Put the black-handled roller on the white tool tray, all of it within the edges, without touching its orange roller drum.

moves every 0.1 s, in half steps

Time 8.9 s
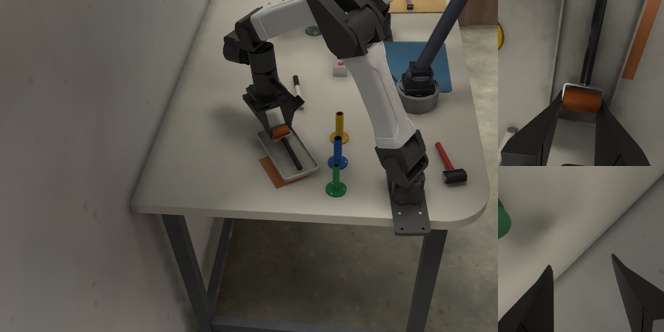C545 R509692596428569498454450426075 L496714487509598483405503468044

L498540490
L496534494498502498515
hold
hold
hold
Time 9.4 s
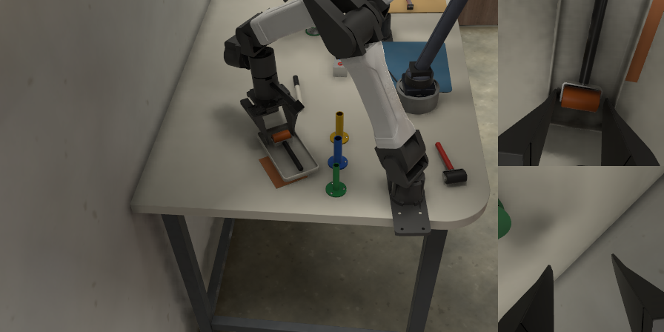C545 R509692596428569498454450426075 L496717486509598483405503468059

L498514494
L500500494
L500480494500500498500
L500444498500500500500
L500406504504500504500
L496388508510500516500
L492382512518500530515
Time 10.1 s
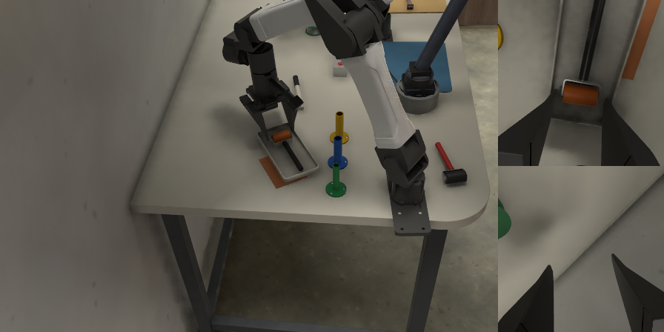C545 R509692596428569498454450426075 L496713487509598483405503468059

L494388508521498536500
L498402504520498534500
L502424502
L506446498506498514500
L508468494
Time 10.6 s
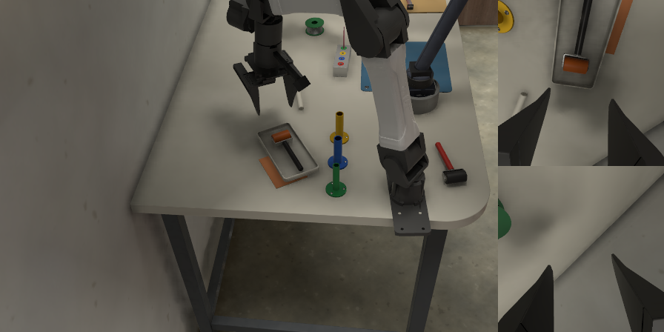C545 R509692596428569498454450426075 L494697488492600496406491468074

hold
hold
hold
hold
hold
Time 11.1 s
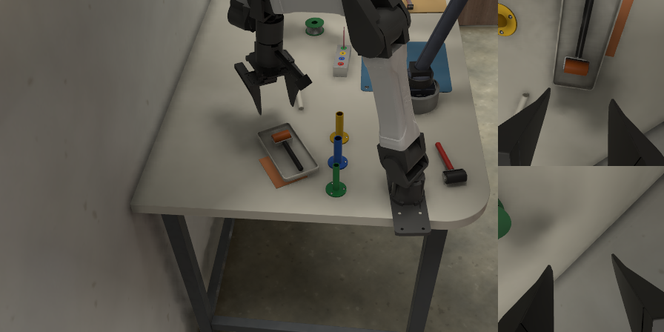C545 R509692596428569498454450426075 L495696488493600495406492467074

hold
hold
hold
hold
hold
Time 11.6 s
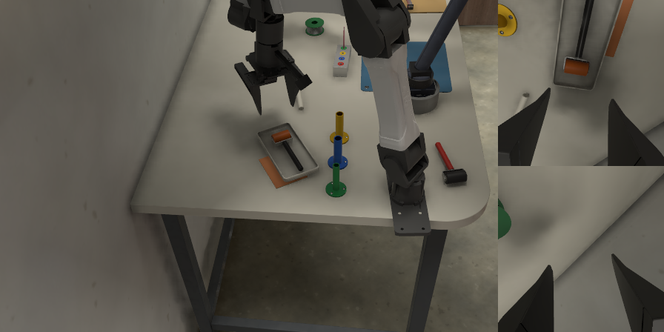C545 R509692596428569498454450426075 L495696488493600495406492467074

done
